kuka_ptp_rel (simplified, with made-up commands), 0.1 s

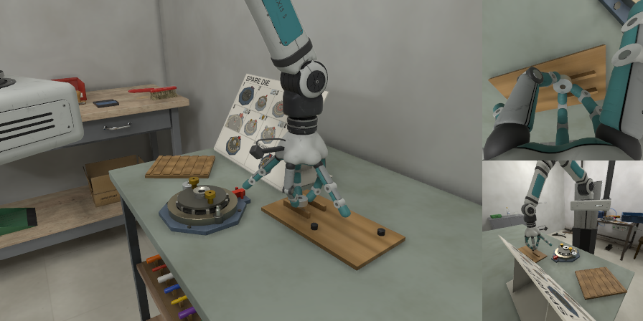R joints 29 52 98 0 30 -28, 534 -261 66, 0 0 -100, 100 -2 0, 27, tips 0 -20 147, 113 -37 129, 12 18 147, -14 18 148, -113 -37 129. Torso joints 856. Base. Camera -108 -552 433, 76 53 -37, 56 -83 -3

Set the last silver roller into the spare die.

PTP_REL {A1 -1.15, A2 -2.08, A3 4.19, A4 0.24, A5 -1.96, A6 5.77}
GRIP(12.5)
